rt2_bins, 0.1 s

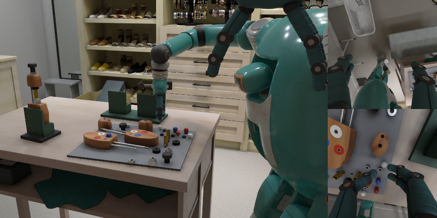R 404 -281 76, 0 0 -100, -9 -100 0, 23, tips 0 -21 146, 12 19 147, -12 20 147. L 300 437 383, -1 0 -100, 82 -58 -1, 126, tips 0 75 145, 12 -74 147, -12 -74 147. Base. Camera 467 852 466, -6 -95 -31, -100 7 0

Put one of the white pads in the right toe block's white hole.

0 128 127 127 128 128 125 207 128 128 128 128 128 128 128 128 128 128 128 128 128 128 128 0 128 128 128 128 128 128 128 128 128 128 128 128
